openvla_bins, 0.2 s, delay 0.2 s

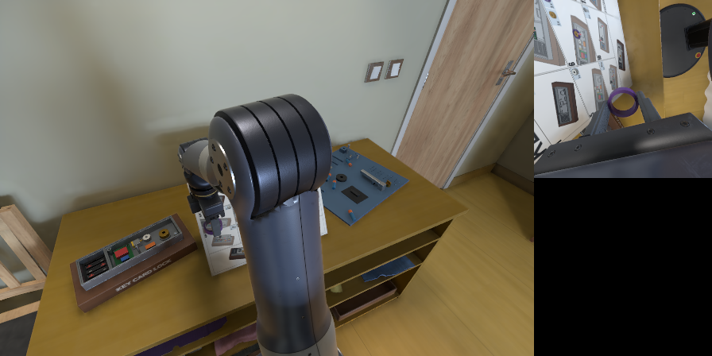R -146 125 685, 1 77 64, 47 56 -68, 49. Base. Camera 734, 0 -77 -64

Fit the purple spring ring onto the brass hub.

91 136 124 129 122 123 91 128 128 128
